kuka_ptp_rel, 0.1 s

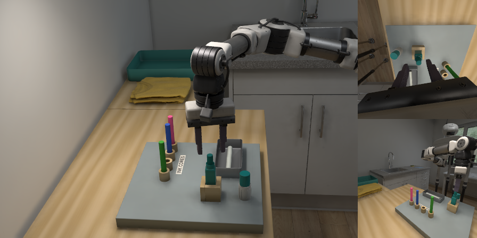R joints -10 104 -87 76 -77 96 -32, 628 453 179, 0 0 -100, 87 50 0, 45. Torso joints 638. Base. Camera 282 1298 727, 40 -79 -45, -90 -42 -6

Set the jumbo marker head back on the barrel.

PTP_REL {A1 0.90, A2 -0.38, A3 1.25, A4 3.36, A5 -0.17, A6 0.35, A7 -4.62}
GRIP(55.1)
